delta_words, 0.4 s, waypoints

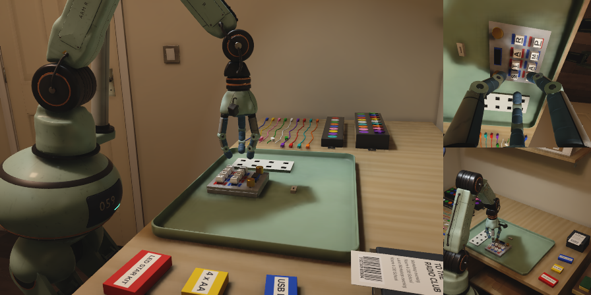R 37 260 908, 0 100 -1, -76 0 65, 42, tips 0 -30 153, 24 14 153, -25 14 153. Base. Camera 352, -1 27 96, 100 4 0

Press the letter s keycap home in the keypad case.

R left 33 up 52 near 14 tipaway 0 open 100t500447493i547527494m454526494 B500500500
